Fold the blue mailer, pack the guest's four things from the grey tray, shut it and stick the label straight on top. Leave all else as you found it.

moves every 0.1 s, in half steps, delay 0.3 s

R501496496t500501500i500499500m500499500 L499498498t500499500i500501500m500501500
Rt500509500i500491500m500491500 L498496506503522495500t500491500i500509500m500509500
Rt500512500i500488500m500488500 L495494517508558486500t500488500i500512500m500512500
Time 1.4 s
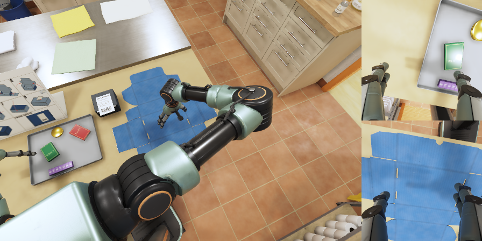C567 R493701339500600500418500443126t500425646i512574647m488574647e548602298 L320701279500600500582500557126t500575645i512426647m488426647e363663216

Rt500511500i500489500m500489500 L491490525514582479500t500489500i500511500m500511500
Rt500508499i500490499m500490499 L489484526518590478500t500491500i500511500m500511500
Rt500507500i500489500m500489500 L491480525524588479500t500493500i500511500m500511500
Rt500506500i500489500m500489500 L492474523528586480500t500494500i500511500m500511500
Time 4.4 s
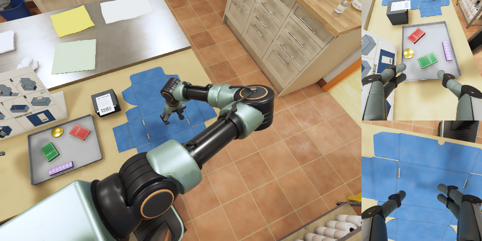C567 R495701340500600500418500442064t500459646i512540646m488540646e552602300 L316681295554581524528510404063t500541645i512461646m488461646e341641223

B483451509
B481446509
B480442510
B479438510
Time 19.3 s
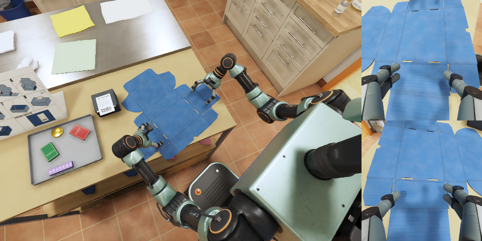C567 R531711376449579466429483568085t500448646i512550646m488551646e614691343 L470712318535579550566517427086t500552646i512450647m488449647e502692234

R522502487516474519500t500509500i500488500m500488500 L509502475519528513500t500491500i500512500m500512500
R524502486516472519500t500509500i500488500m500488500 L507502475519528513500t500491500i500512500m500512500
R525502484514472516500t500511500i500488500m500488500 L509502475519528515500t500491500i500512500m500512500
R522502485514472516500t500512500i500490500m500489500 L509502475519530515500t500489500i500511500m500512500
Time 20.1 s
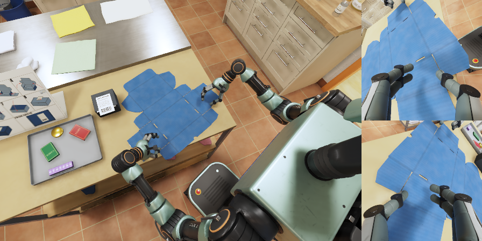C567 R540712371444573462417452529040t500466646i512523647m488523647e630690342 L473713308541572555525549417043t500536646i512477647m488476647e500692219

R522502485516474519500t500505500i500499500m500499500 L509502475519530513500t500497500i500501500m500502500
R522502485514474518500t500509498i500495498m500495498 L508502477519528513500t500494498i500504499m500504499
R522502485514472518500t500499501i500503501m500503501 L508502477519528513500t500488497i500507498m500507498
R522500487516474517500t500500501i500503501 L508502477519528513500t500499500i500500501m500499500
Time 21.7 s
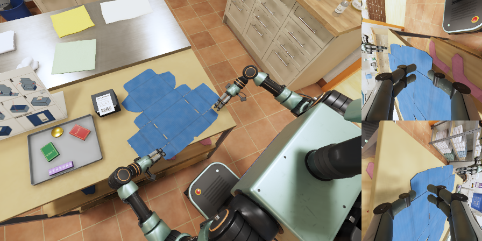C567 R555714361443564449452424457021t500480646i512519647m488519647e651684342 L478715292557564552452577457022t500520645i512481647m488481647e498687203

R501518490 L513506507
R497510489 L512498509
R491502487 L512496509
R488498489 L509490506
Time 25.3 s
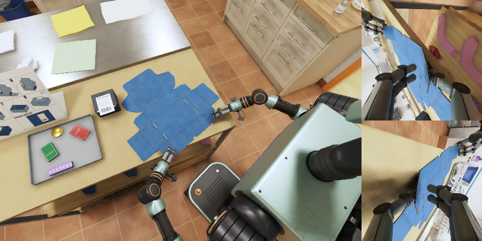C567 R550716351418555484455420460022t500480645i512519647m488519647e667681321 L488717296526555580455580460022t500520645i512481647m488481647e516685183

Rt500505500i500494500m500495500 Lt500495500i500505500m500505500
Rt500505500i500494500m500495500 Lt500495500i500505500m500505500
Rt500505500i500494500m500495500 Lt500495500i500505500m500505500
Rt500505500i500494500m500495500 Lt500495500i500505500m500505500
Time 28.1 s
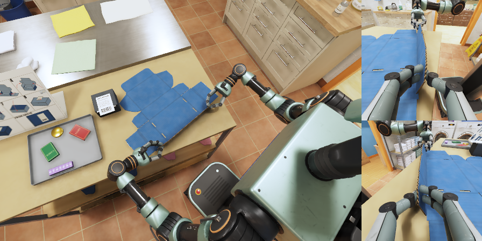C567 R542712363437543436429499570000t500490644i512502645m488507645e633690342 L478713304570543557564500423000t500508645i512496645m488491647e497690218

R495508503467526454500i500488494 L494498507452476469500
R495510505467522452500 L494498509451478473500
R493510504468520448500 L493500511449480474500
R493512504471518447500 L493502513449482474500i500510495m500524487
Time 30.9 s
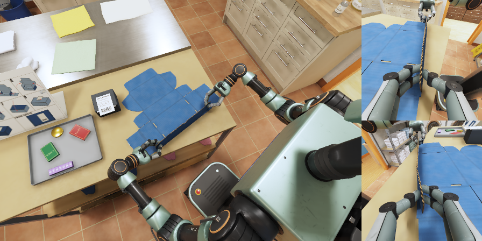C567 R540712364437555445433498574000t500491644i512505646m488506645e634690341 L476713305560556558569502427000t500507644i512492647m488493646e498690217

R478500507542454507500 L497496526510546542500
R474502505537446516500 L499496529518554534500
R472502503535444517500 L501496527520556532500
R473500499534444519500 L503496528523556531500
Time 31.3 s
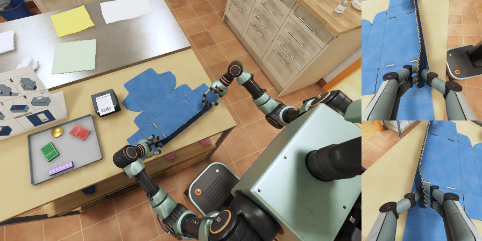C567 R538713365452579462419476553000t500491644i512506647m488506646e621693338 L476713308542579545546524415000t500507644i512491647m488493646e502693227

R474500497533444523500t500509497i500488495m500487493 L507498529523556529500t500489495
R474502495531444525500 L509498527524556527500
R475502491529442524500 L512498526526556527500
R476502488529442524500 L515498522526558527500
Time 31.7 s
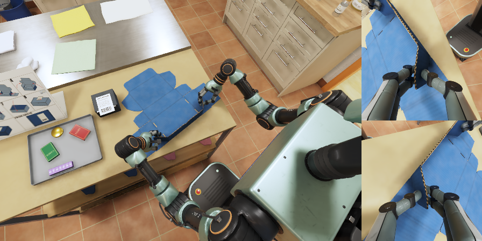C567 R532712366457583464410457510000t500492643i512506647m488507646e611693336 L475713314540582540502543410000t500507644i512491647m488493646e504692237

R479502486531442525500t500507498i500487494m500485492 L515500521526558526500
R479502486530442527500 L518500519526556526500
R481502485527446524500 L516500517527552524500t500491496i500514494m500515492
R488502489518464517500 L512498509518534517500
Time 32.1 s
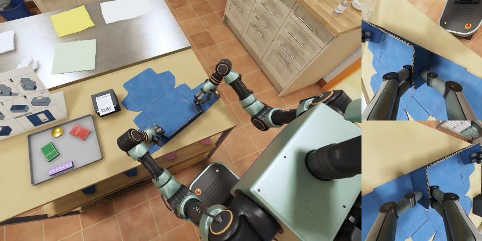C567 R527712365458583463424446465000t500493643i512507647m488507646e604693334 L477713319540583539458554427000t500506644i512491647m488492647e506692243

R495502495 L505498503507512506500
hold
hold
R506500500497508497500t500505499i500489495m500488494 L501496498499494498500t500494497i500511495m500512494
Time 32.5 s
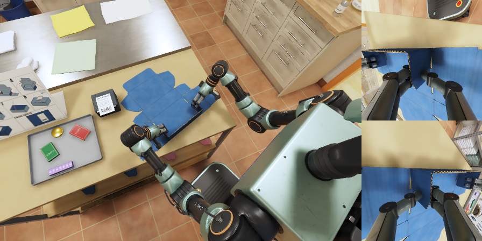C567 R524712362459583463450445433000t500492643i512507647m488507646e600693332 L480713323541583538429555456000t500506643i512491647m488492647e508691247

R512496503491518494500t500502499i500496498m500496498 L501494496493484494500t500498499i500504498m500504498
R515498506486528490500t500499500i500501500m500501500 L498494493488474489500t500501500i500499500m500499500
R517498507483536487500t500498500i500502500m500502500 L495496488484466483500t500502500i500497500m500498500
R519498507478544482500t500496501i500503500m500503500 L492496483480458480500t500503500i500496500m500497500
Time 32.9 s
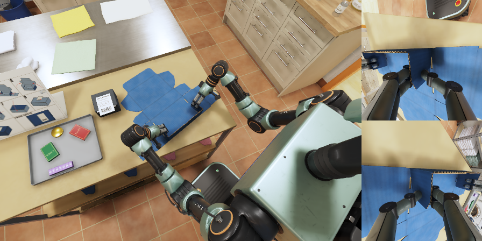C567 R524712362459583463449445433000t500492643i512507647m488507646e600693332 L480713323541583538429555456000t500506643i512491647m488492647e508691247

R521498506475548479500t500495500i500504499m500504499 L491496481477450477500t500504500i500496499m500496499
R523498506475552477500t500484502i500515499m500513500 L492498477476448475500t500515501i500488499m500488499
R524496510475550479500t500473501i500520499m500520500 L488498476477450477500t500526501i500482499m500481499
R527496524482530489500t500476501i500519499m500518500 L474498473486470484500t500526501i500482500m500482500
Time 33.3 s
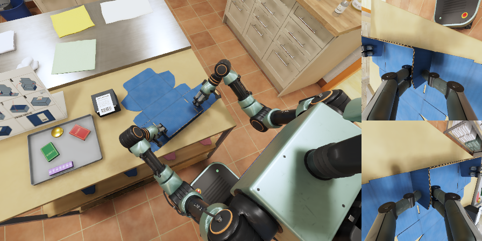C567 R527712364458583463429445456002t500490643i512510648m488510647e604693334 L479712321541583538448555434003t500509644i512488647m488489647e507691245

R532496537490512497500t500488501i500512500m500512500 L460496473497488489500t500513501i500488500
R534496542488510499500t500499501 L454494471499490487500t500503500
R532494537480520497500 L460494473496480482500t500498500i500498500
R531494531471536492500 L466496470491464473500t500498500
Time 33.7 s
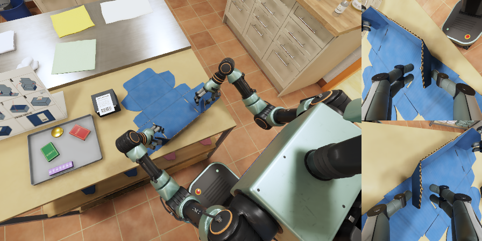C567 R532711367457582463414451490042t500467645i512526647m488526647e610693337 L475712316541583538481549415040t500531645i512473647m488474646e503691240

R531494523465550491500t500501500 L477496471486450465500
R537498510461556490500 L486498465484444461500
R544502499457556489500 L497502458484444459500
R547506486455554490500 L509506451486446457500
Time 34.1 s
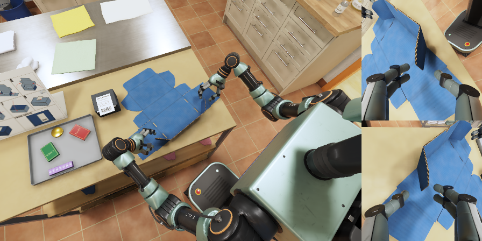C567 R538711375454578458412453510048t500466646i512532647m488531647e620689346 L466711311546578542501547412049t500534645i512468647m488468647e494688232

R547508479458550493500 L515508450488450460500
R531506483474532495500 L513504466493468473500
R514500493490512497500
hold
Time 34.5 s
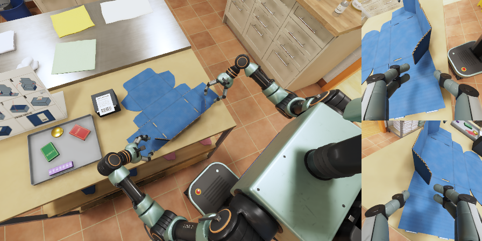C567 R546711376442570457423470556048t500466646i512532647m488532647e638686348 L465711303549570553548530417048t500533645i512468647m488468647e492687216

hold
hold
hold
L503498495
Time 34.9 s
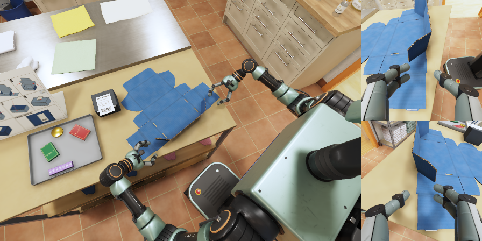C567 R550712374438566458431480570048t500466646i512532647m488532647e646683347 L467712299549566558562520424048t500533645i512468647m488468647e493686209

R503498497 L503498495
hold
hold
R509502467486514496500 L532502490495486488500
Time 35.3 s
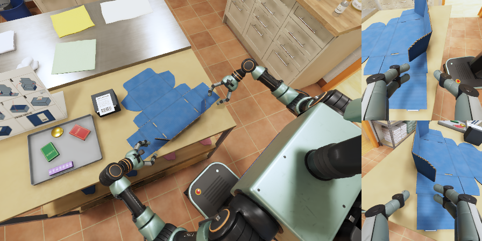C567 R550712374438566458431479569048t500466646i512532647m488532647e647683347 L467712299549566558562520424048t500533645i512468647m488468647e493686208

R513506435475526493500 L562506483492474475500
R505506427476526496500 L572506492494474476500
R485504438482518499500 L563504510496484482500
R461502459489508503500 L545504535501492490500
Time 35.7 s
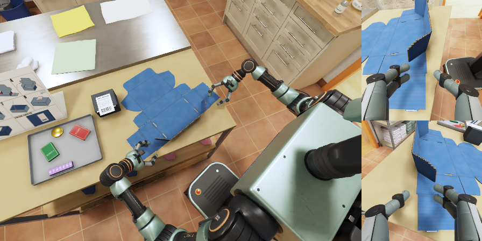C567 R550712372437565458433483572048t500466646i512532647m488532647e649683346 L469712298549565558565517426048t500533645i512468647m488468647e494686206

R445500473493502504500 L532502552504498493500
R437496479497500505500 L527496561505500495500
R440492478497500505500 L528492557505500497500
R446492469 L536492551505500497500
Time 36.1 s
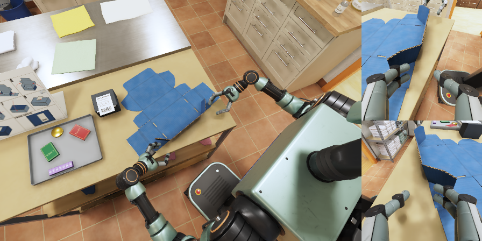C567 R548713359432560458444494582048t500466646i512532647m488532647e651686337 L482713300549560563576506435048t500533645i512468647m488468647e503690203

R452494463499500502500 L542494544
R472496472 L529496524
R490498489 L511498507
hold
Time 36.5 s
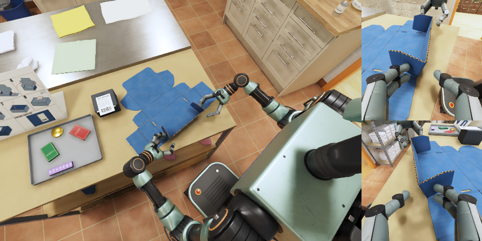C567 R535712354430557456444495583048t500466646i512532647m488532647e635694329 L488713312551556565576506436048t500533645i512468647m488468647e510695216

hold
hold
L502498499
Li500501500
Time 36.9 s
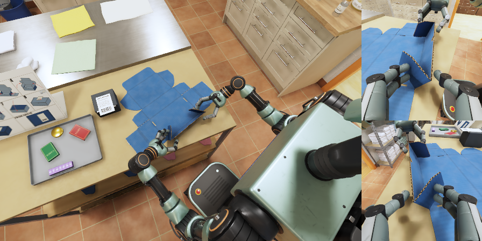C567 R531712351430556457444494583048t500466646i512532647m488532647e630696325 L491712316551556565576506436048t500533645i512468647m488468647e514696220

R500500500
hold
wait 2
R496498501t500509500m500492500 L500496506t500492500i500500501m500508500
R489496503t500512500m500488500 L499496512t500488500i500499500m500512500
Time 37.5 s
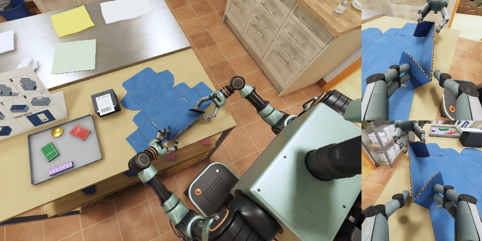C567 R531712351430556457444494583048t500466646i512532647m488532647e630696325 L491712316551556565576506436048t500533645i512468647m488468647e514696220

R485496500499498502500t500512500m500488500 L500496515t500489500i500499500m500512500
R486498496t500501499i500497499m500500499 L505498514t500500499i500503500m500500499
R490500491500500500500t500501498i500495499m500501499 L510500509t500499499i500506499m500500499
R493500488t500503498i500491499m500498499 L513502505t500496499i500510499m500503499
R495500488t500506499i500491500m500495500 L512502503
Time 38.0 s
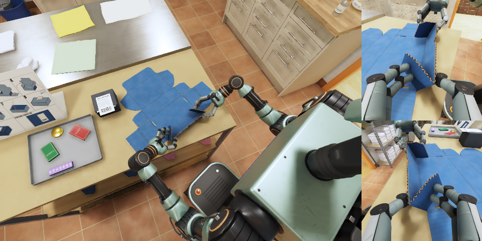C567 R529712352430556456444494583034t500476646i512532647m488523647e627697325 L491712318551556565576506436035t500524645i512467647m488476647e514697223

R496502491i500494500 L510500503
Rt500504499i500496499m500495499 Lt500496499i500504499m500504499
R501500496t500505499i500496499m500494499 L504500499t500496499i500504499m500505499
R506498493t500506499i500496499m500494499 L507500496t500495499i500505499m500506499
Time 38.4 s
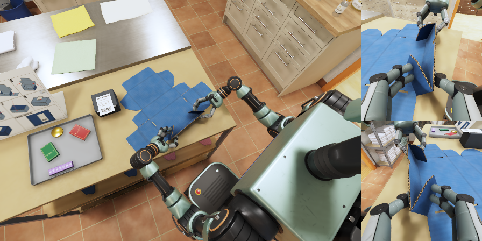C567 R527712350430556456444494583029t500478644i512525646m488523646e625697323 L493712319551556565576506436028t500522644i512475646m488478646e516697225

R511498490t500506499i500496500 L513498491t500495499m500507499
R518498488t500506498i500495499m500493498 L516496486t500494499i500504500m500507499
R520498487t500506498i500495499m500492497 L519498484t500494498i500505499m500508498
R518498486t500505499m500493498 L516498486t500494498
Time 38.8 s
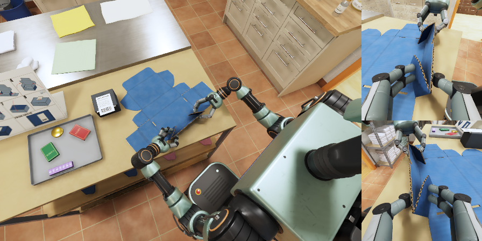C567 R527713349430556456444495583020t500482644i512520645m488519646e625698322 L494713320551556565576506436021t500518644i512479645m488480646e517697225

R513498489t500503500i500499500m500495499 L511498490t500495499i500503500
Rt500501501i500500501m500497500 L506498493t500498500m500504499
Rt500500501 Lt500500501i500499501m500502500
Rt500499501i500501501m500499500 Lt500501501
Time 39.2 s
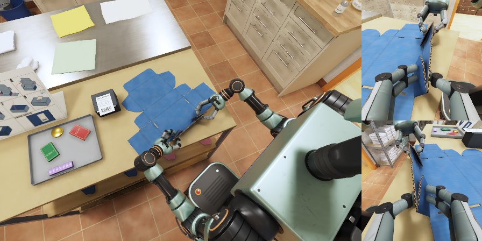C567 R530713347430556456444494583011t500487643i512515644m488515645e629697321 L497713317551556565576506436012t500514643i512484644m488485645e520698222

Rt500499501 Lt500501501i500498501m500501501
hold
hold
L502500501t500499500
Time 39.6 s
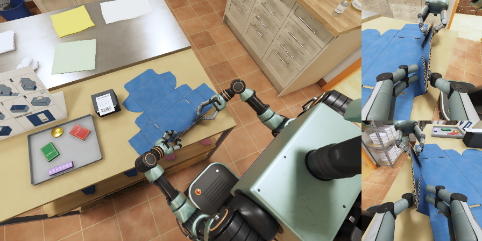C567 R531713346430556456444494583011t500487644i512516645m488514645e630697320 L498713316551556565576506436011t500514644i512485645m488486645e520698221

Rm500499501
Ri500501501m500500501 Lt500499500
L500498500t500500501m500501500
Rt500499500i500501501 Lt500501500
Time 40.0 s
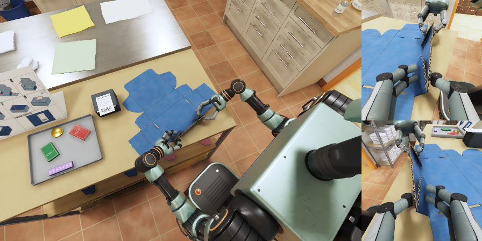C567 R531713346430556456444494583013t500485645i512516645m488515646e630697320 L498713316551556565576506435013t500515645i512484646m488485646e520698221

Ri500501500 Li500499501
Lm500501500
Lm500501500
R499498502t500501500m500501500 L498498499t500499500i500501499m500499500
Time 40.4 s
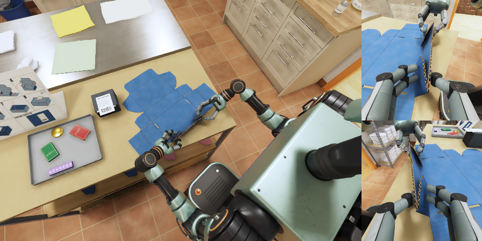C567 R531713346430556456444494583014t500485645i512517646m488515647e630697320 L498713317551556565576506436014t500516646i512484646m488485646e520698221

R499498504t500499500i500501500m500502500 L496498499t500501500i500499499m500498500
R499498504t500498500i500503500m500503500 L496498501t500503500i500497499m500497500
R501498504t500496500i500504500m500504500 L496498501t500504500i500495500m500496500
R501498504t500490500i500509500m500509500 L496498499t500510500i500491501m500491500
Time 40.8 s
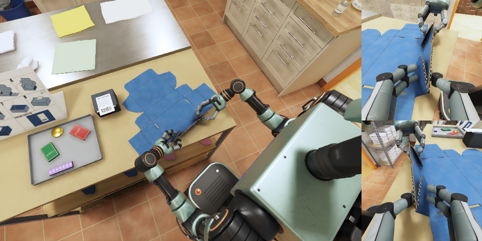C567 R531713346430556456444494583015t500484645i512518646m488516647e630697321 L498713317551556565576506436015t500517645i512483647m488485647e520698221

R503498505t500482499i500514500m500516499 L495498497t500517500i500486501m500483500
R507496506t500486499i500511500m500516499 L491496494t500513500i500490501m500482499
R508496508t500492500i500508500m500508500 L490496491t500507500i500493500m500490500
R510496509i500502500m500502500 L490496491m500498500
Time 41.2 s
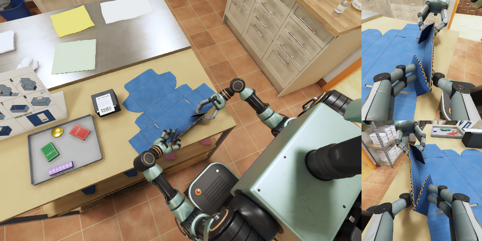C567 R530712348430556456444494583024t500479646i512522646m488521647e629697322 L496713317551556565576506435025t500521646i512479646m488480647e519698222

R515496512 L487496486m500502500
R524498519t500501500m500498500 L481496478m500503500
R533498525502500499500 L473498470498500501500
R540498529 L467498462m500501500
